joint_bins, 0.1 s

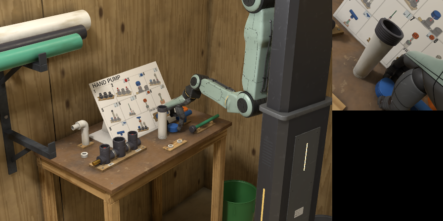R joints 4 -4 96 19 -60 -33, 535 43 808, 0 0 -100, 91 41 -1, 42, tips 19 28 148, 31 88 150, 7 89 149, -14 49 76. Torso joints 756. Base. Camera -1163 1301 1801, 75 -53 -40, -58 -81 0

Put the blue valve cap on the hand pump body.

133 126 138 133 117 121 60 128 124 131 128 131 129 128 130 130 128 128 128 128 128 128 128
